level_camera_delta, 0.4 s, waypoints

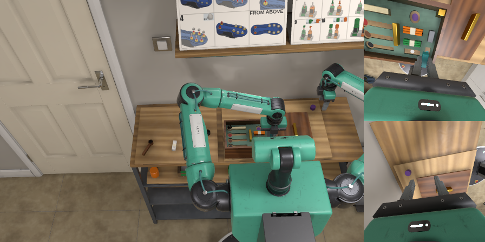R 556 1481 1163, 0 100 0, -3 0 -100, 53. L 284 1490 993, -1 100 0, 100 1 -4, 15. Base. Camera 1637, -7 80 59, 100 9 0

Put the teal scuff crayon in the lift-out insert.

R499500500500500500500 L511502498500499500492 B500500500
